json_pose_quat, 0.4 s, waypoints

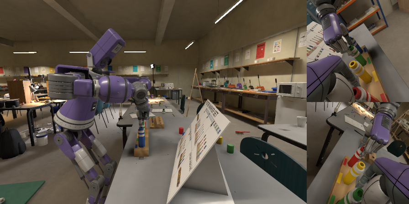R 454 -193 944, -1 0 -100, 0 100 0, 14, tips 14 26 124, 16 66 126, 7 44 67, -10 40 59. L 420 -36 944, 0 1 -100, -36 93 1, 14, tips 17 -26 124, 15 -66 125, 6 -43 66, -10 -41 58. Base. Camera 642 -903 1181, -17 97 -15, 99 17 -1
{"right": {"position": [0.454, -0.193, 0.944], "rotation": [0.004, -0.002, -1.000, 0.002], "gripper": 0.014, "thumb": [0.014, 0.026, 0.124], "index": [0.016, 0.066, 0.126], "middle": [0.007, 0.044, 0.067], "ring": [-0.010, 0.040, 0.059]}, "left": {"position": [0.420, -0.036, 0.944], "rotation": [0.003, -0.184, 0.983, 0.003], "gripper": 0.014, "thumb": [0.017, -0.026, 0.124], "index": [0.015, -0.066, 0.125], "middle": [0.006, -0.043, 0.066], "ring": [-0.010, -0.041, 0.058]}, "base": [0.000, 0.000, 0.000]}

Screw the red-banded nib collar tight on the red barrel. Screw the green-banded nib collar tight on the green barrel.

{"right": {"rotation": [0.003, -0.331, -0.944, 0.003], "gripper": 0.000, "thumb": [0.016, 0.042, 0.120], "index": [0.018, 0.049, 0.120], "middle": [0.007, 0.044, 0.063], "ring": [-0.010, 0.041, 0.057]}, "left": {"position": [0.422, -0.037, 0.944], "rotation": [0.003, 0.139, 0.990, 0.000], "gripper": 0.000, "thumb": [0.017, -0.042, 0.120], "index": [0.018, -0.050, 0.120], "middle": [0.006, -0.044, 0.063], "ring": [-0.010, -0.042, 0.056]}}
